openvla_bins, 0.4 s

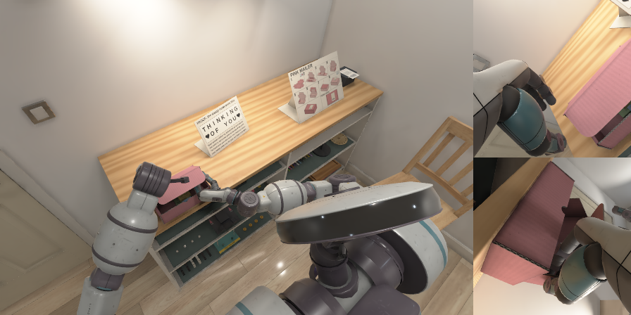R -163 83 1097, -48 -71 52, -87 31 -39, 0, tips 20 42 152, 30 59 152, 6 63 154. L -319 121 912, -25 67 70, 43 73 -53, 56, tips 21 -20 154, 30 -96 154, 6 -96 154. Base. Camera 1839, -1 -66 -75

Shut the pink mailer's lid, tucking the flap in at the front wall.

128 128 128 128 128 128 0 128 128 128 128 128 128 128 128 128 161 100 163 118 148 64 120 128 128 128 128 128 128 128 128 128 128 128 128
